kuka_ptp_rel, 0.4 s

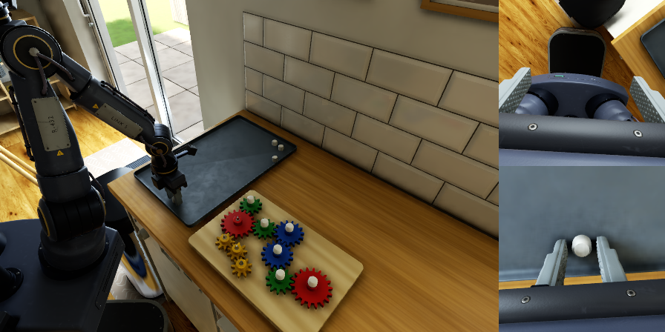R joints -41 32 -95 134 33 37 -30, 246 -371 929, 0 0 -100, -71 -71 0, 32. L joints -49 28 -3 59 -13 108 44, 378 -15 1286, 0 0 -100, 0 -100 0, 110. Torso joints 542. Base. Camera -381 -611 1627, 74 1 -67, -1 -100 -2

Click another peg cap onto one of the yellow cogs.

R: GRIP(0.1)
